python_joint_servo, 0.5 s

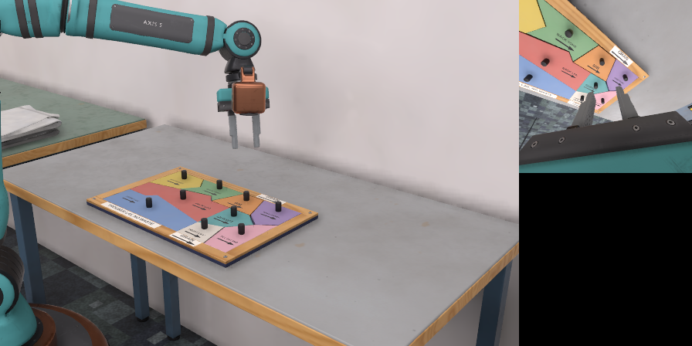R joints 47 1 101 -19 80 96, 413 -486 153, -25 -21 -95, 65 -76 0, 38. Camera -720 -1169 586, 81 46 -36, 50 -87 0
arm.servo_j([0.822, 0.009, 1.766, -0.337, 1.388, 1.681])
arm.gripper.move(0.038)

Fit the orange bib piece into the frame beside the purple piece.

arm.servo_j([0.822, 0.005, 1.720, -0.336, 1.438, 1.665])
